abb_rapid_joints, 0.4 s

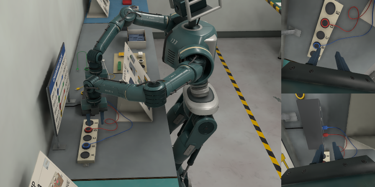R joints 107 -5 -126 66 125 -65 138, 506 46 978, 0 1 -100, -99 -17 0, 28. L joints 97 54 -105 91 94 -80 -44, 498 310 985, 0 -1 -100, -98 -18 0, 48. Torso joints 446. Base. Camera 348 1523 1951, -4 -83 -56, -100 4 0
T_ROB_R: MoveAbsJ [107.3,-5.3,-126.1,66.2,124.5,-64.9,138.1], vmax, fine, tool0;
T_ROB_R: g_MoveTo 28.3;
T_ROB_L: MoveAbsJ [97.1,54.3,-104.8,91.2,94.2,-80.4,-43.9], vmax, fine, tool0;
T_ROB_L: g_MoveTo 48.1;
Set_torso [445.5];
Set_base [0.0,0.0,0.0];

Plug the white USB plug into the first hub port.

T_ROB_R: MoveAbsJ [107.3,-5.2,-126.1,66.4,124.5,-64.8,138.1], vmax, fine, tool0;
T_ROB_L: MoveAbsJ [97.1,54.3,-104.8,91.3,94.2,-80.5,-43.8], vmax, fine, tool0;
Set_base [1.0,-54.1,-0.1];
